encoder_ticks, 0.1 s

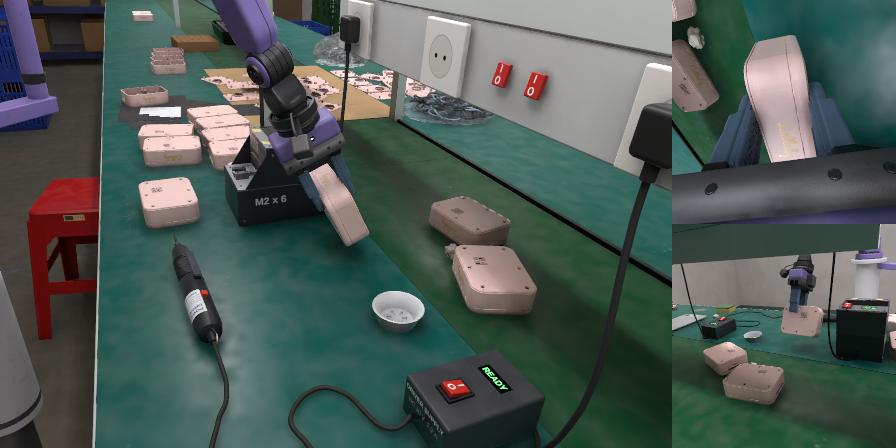R joints 6 -45 48 106 -115 -1 25, 493 290 121, 32 29 -90, -69 -58 -43, 42. Camera 755 -351 441, -32 82 -47, 92 39 4
2113,1532,2595,3250,734,2032,2333,42

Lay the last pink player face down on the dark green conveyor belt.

2273,1378,2676,3078,754,1973,2264,38
